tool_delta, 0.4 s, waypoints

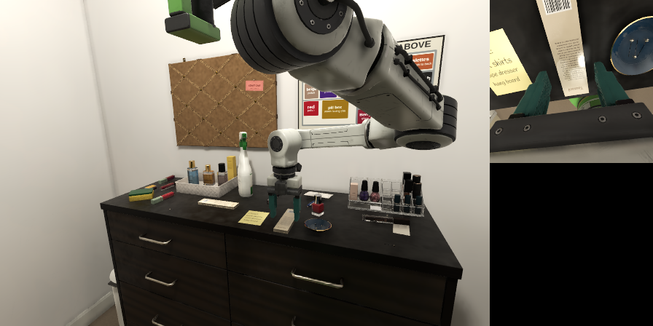R 108 324 708, 0 100 0, 90 0 -43, 63. Base. Camera 361, -1 22 98, 100 5 0

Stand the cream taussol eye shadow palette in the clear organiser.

R501500523500500500493 B500500500
